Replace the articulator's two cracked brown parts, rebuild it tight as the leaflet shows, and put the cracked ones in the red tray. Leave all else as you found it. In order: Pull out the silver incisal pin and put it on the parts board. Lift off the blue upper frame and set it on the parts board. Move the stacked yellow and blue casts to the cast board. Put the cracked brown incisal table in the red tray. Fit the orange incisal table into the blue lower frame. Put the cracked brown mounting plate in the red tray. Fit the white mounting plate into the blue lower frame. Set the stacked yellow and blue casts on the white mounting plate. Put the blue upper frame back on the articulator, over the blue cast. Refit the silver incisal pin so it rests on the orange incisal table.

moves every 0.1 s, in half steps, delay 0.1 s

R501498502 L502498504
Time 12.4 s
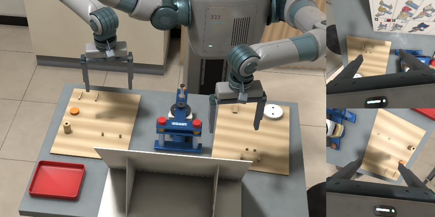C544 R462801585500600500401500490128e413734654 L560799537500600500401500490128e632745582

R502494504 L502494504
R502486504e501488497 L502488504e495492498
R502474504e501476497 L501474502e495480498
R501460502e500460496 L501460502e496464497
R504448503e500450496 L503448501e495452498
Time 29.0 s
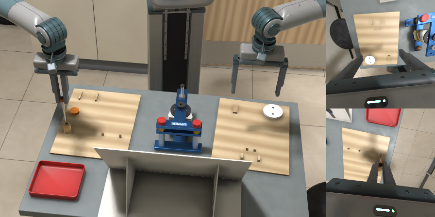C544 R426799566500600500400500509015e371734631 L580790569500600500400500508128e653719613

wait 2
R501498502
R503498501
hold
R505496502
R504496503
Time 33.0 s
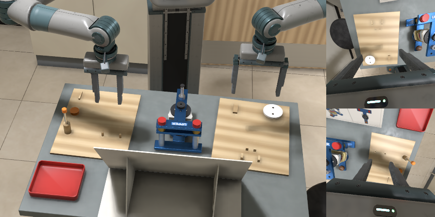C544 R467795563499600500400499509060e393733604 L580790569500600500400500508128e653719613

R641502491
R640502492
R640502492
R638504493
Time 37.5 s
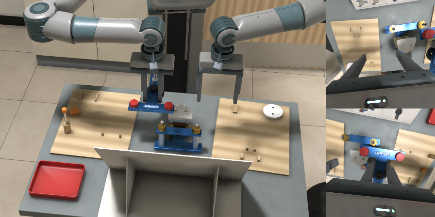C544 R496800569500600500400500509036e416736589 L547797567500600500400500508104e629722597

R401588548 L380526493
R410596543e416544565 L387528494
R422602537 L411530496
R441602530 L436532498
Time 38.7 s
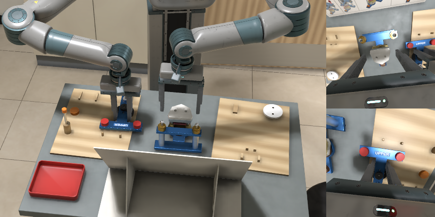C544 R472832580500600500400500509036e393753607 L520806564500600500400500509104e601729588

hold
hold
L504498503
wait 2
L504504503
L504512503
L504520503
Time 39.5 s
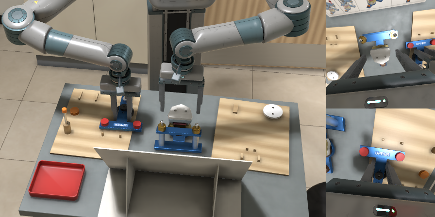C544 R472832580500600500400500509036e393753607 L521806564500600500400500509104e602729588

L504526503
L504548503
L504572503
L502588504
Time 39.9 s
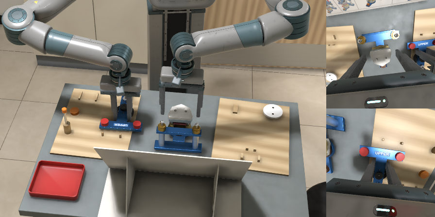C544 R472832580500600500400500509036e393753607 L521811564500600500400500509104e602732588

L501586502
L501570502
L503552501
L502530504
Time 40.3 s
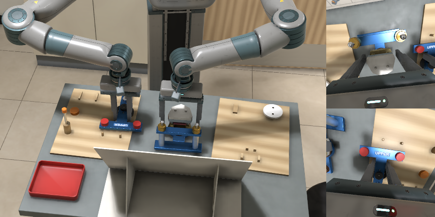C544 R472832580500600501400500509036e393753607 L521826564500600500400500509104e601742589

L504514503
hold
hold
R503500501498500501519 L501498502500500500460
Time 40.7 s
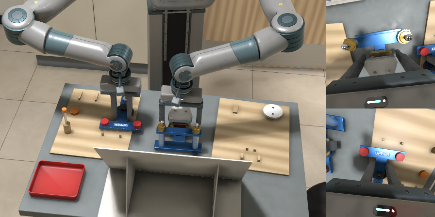C544 R472832580500600500400500509036e393753607 L521829565500600500400500509104e601743589

L501498502500500500460
L501498502500500500460
L501498502500500500460
L504494503500500500490
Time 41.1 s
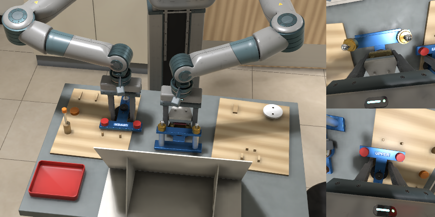C544 R472832580500600500400500509055e393753606 L521829564500600500400500509079e600743589

L505476502500500500490
R502494504 L512456501500500500490
R502476504 L542446499
R506454504 L577450497
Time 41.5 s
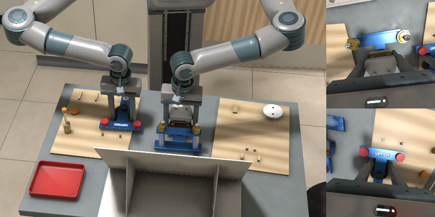C544 R472832580500600500400500509055e393753606 L522826564500600500400500509079e601742589

R524436499 L611468493
R550430497 L630486491
R581444493 L639500491
R608464492 L640508490
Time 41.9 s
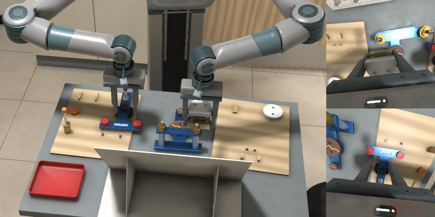C544 R479821579500600499400500509055e397748602 L542821563500600500400500509079e620738593

R623486494 L640512490
R627500503e615514431 L639514491
R625508517e611516440 L631524492
R624512534e614520447 L615536493
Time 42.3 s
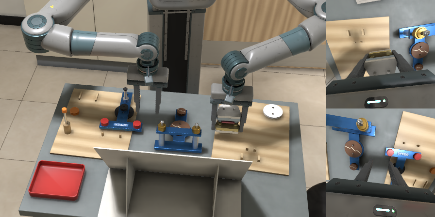C544 R499820579499600500400499509055e416750590 L565824560500600500400500509079e638739602

R620514542e612522455 L579546496
R611516547 L544546498
R590522540 L516532501
R565526532
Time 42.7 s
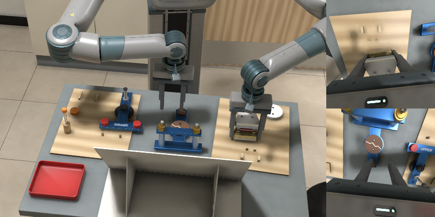C544 R516822585499600500400499509055e430752584 L576832560500600500400500509079e644742605

R537522520
R517512512501500497500
hold
R499498503
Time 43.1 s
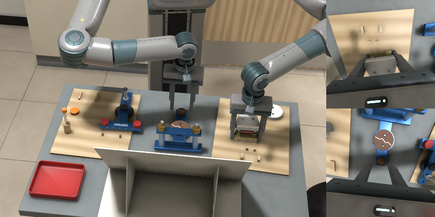C544 R523826588500600500400500509055e439756582 L576833560500600500400500509079e644743606

hold
hold
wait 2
L496496502
hold
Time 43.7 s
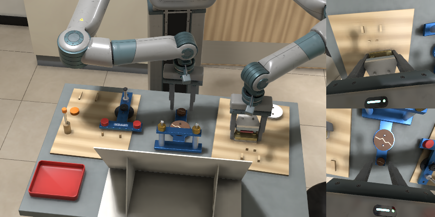C544 R523826588500600500400500509055e438756582 L576833560500600500400500509079e644743606

hold
L497496504
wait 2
L499498503500500500516
hold
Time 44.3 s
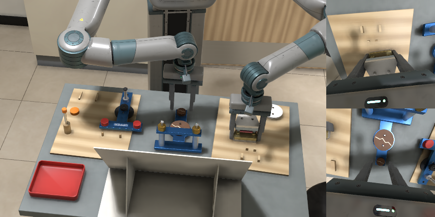C544 R523826588500600500400500509055e438756582 L576833560500600500400500509079e644743606

hold
hold
L499486503
L499466503
L498436501e504462500
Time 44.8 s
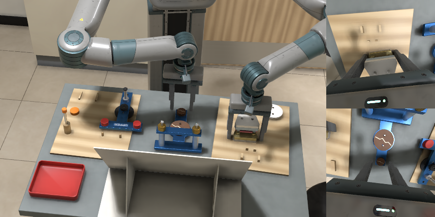C544 R523826588500600500400500509055e438756582 L576833560500600500400500509095e644743606

L498410501e504450500
L496394500502498504500e507442501
L488386504502498508500
L472394507506498517500
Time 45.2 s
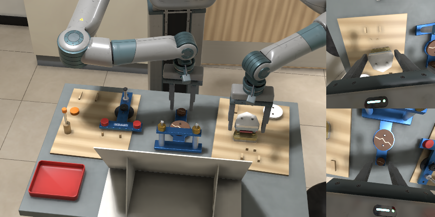C544 R523826588500600500400500509055e438756583 L575818560499600500400499509095e646733606

L450408512510498529500
L431430515513496538500
L420450515514496542500
L416466515514496542500
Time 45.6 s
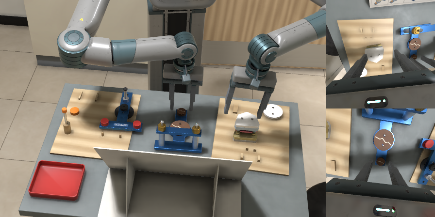C544 R523826588500600500400500509055e438756582 L569804561486599504401486507095e647730608

L419480516514496542500
L418494515513496543500
L416506515513494543500e499560503
L414516516513494543500e494566501
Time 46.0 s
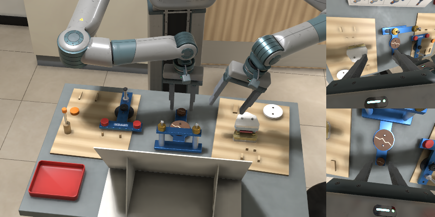C544 R523826588500600500400500509055e438756582 L553801563460591512409459502095e648739608

L412522517513494543500e489574501
L419528516512496541500e488580504
L432532512511496535500
L454530510508498525500
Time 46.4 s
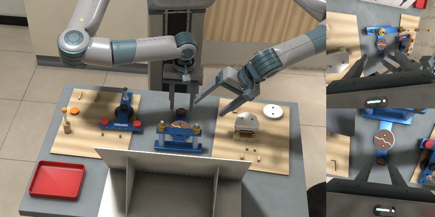C544 R523826588500600500400500509055e438756582 L541804566441579516419441496095e647748608

L474520506
hold
hold
hold
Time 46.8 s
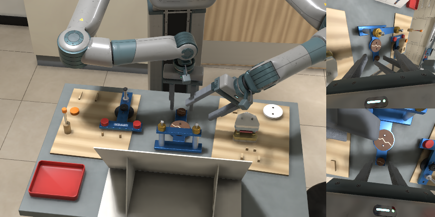C544 R523826588500600500400500509055e438756582 L535808566433572519426433493095e645755609

hold
R498510501 L495504503500500500460
R498522501500498500500 L487512505500500500460
R499530503 L477524507500498500460
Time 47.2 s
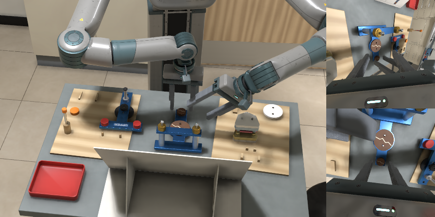C544 R523826588500600500400500509055e438756583 L535808567433572519426433493066e645755609

R499528503 L469534509500498500460
R499520503 L466542513499498498460e477520494
L462546514e471522492
L462550513e471524492
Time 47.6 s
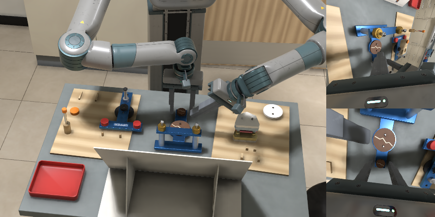C544 R523831588500600500400500508055e439759583 L529815568433572518426433493000e642759608

L463552512e471530492
L473554509e476534497
L479552508e479532499
L488544504498498501500e486528503
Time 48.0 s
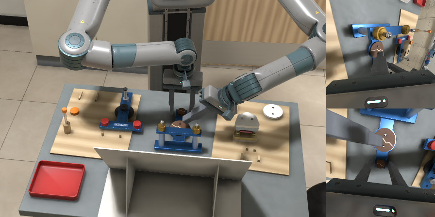C544 R523831588500600500400500508055e439759584 L524823569433572518426433493000e638763607

L493536504e490522503
R499498503 L499522503
hold
hold
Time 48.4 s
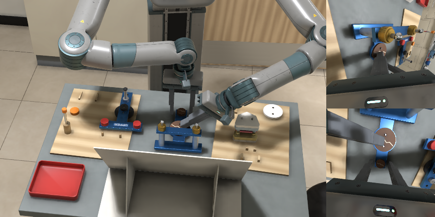C544 R523831588500600500400500508055e438759584 L523828570432572517427432493000e637766607

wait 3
R500498500
hold
hold
R500498500498500501460
R501498502498500501460
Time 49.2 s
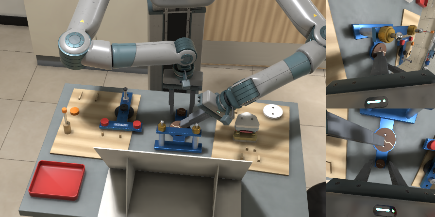C544 R523831588500600500400500508055e438759584 L523828570432571517427432493000e637766608

R501498502500500500460
R501498502500500500490
R501494502500500500490
R501486502500500500490
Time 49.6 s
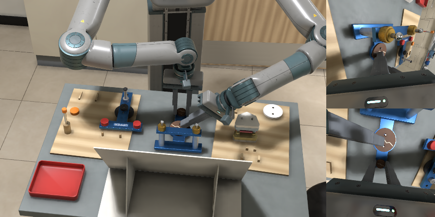C544 R523831588500600500400500508031e439759583 L523828570432571517427432493000e637766608

R501478502
R498472501
R498478501
hold
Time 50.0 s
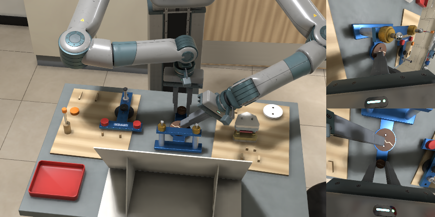C544 R523829588500600500400500508031e439757583 L523828570432571517427432493000e637766608

hold
hold
hold
L504490504
R497496499 L513468503501502493500
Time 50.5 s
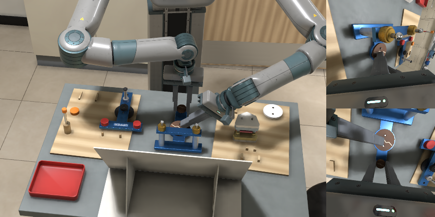C544 R523827588500600500400500508031e439756583 L523828570432571517427432493000e637766608

R485486492 L536442504498502487500
R466472481 L562420502494504483500
R437460464 L590420506491506478500
R414454449 L608428506492506475500
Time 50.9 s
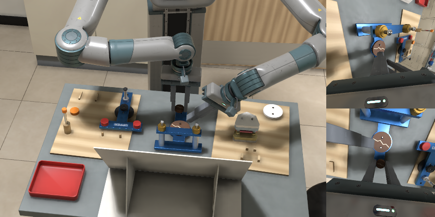C544 R518824585500600500400500508031e434753583 L532817570438577516421438496000e643756608

R397456438500502500500 L621440504490506471500e553420520
R390462432 L628450505491508469500e554426527
R386470430 L632460509490508467500e550426528
R385478428500502500500 L636468517489510465500
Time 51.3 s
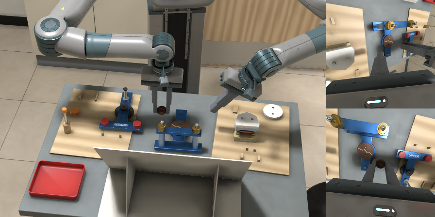C544 R501817573500600500400500509031e418747589 L553809570453587513412452502000e653743612

R383484429 L635480528489510465500
R383488427 L634492540489510465500
R383494427498502501500 L631510551489508465500
R383498427 L626526560489508465500e554480558
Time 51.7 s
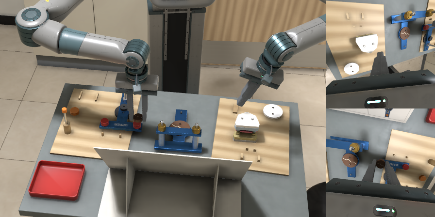C544 R484815563500600501400500509031e407745595 L572806575469595509406468509000e660737618

R383502429498502501500 L619538563489508465500e552488559
R383506429498502501500 L615548563490508467500e547496557
R382510430 L603562558490506471500e537512551
R383510427498502501500 L588572550492506475500e531518543
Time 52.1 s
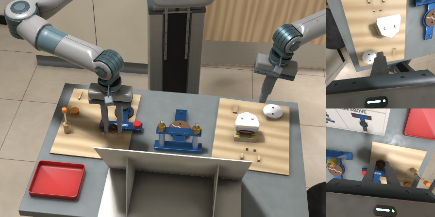C544 R465816550501600501401500511031e398743601 L592813585488599503402487514000e669734629

R383512427498502501500 L563574536495504480500e513526522
R383514427 L538568521495504485500
R383516429498502501500 L519544511
R385518428 L505522506
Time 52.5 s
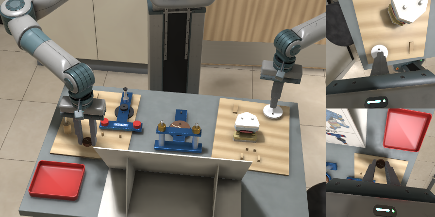C544 R443819536501600501401501512031e393744605 L603826590499600500401499517000e673739635

R387520432499502503500
R393522435
R412528446
R437532460496502502500 L501500502
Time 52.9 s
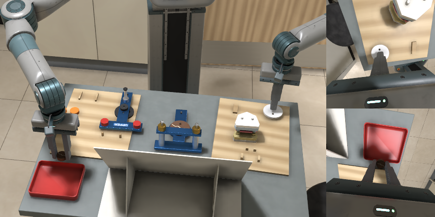C544 R426822526501600501401500513031e394745604 L603827590500600499401500517000e673739635

R464524478
R484512490
hold
hold
